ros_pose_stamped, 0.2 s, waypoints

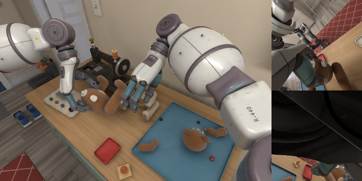R 655 134 282, -32 7 -95, -95 2 32, 52, tips 21 21 153, 30 94 154, 6 95 154. L 591 345 234, 42 -32 -85, 90 24 35, 69, tips 22 -14 153, 31 -104 155, 6 -103 154. Base. Camera 385 -106 678, 53 50 -69, 64 -76 -6
right_pose: {position: {x: 0.6547, y: 0.1343, z: 0.2822}, orientation: {x: 0.687, y: -0.708, z: -0.137, w: 0.090}}
right_gripper: {position: 0.0525}
right_thumb: {thumb_x: 0.0212, thumb_y: 0.0215, thumb_z: 0.1533}
right_index: {index_x: 0.0296, index_y: 0.0941, index_z: 0.1543}
right_middle: {middle_x: 0.0057, middle_y: 0.0946, middle_z: 0.1540}
left_pose: {position: {x: 0.5908, y: 0.3451, z: 0.2337}, orientation: {x: 0.615, y: 0.741, z: 0.012, w: 0.271}}
left_gripper: {position: 0.0693}
left_thumb: {thumb_x: 0.0218, thumb_y: -0.0138, thumb_z: 0.1532}
left_index: {index_x: 0.0309, index_y: -0.1039, index_z: 0.1545}
left_middle: {middle_x: 0.0059, middle_y: -0.1032, middle_z: 0.1544}
base: {forward: 0.0000, left: 0.0000, turn_left: 0.000}

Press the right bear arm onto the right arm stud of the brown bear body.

right_pose: {position: {x: 0.6509, y: 0.1264, z: 0.2426}, orientation: {x: 0.753, y: -0.644, z: -0.106, w: 0.080}}
right_gripper: {position: 0.0529}
right_thumb: {thumb_x: 0.0211, thumb_y: 0.0210, thumb_z: 0.1532}
right_index: {index_x: 0.0297, index_y: 0.0943, index_z: 0.1546}
right_middle: {middle_x: 0.0057, middle_y: 0.0944, middle_z: 0.1539}
left_pose: {position: {x: 0.5866, y: 0.3541, z: 0.2099}, orientation: {x: 0.643, y: 0.708, z: 0.065, w: 0.283}}
left_gripper: {position: 0.0545}
left_thumb: {thumb_x: 0.0254, thumb_y: -0.0643, thumb_z: 0.1391}
left_index: {index_x: 0.0298, index_y: -0.0681, index_z: 0.1475}
left_middle: {middle_x: 0.0064, middle_y: -0.0834, middle_z: 0.1502}
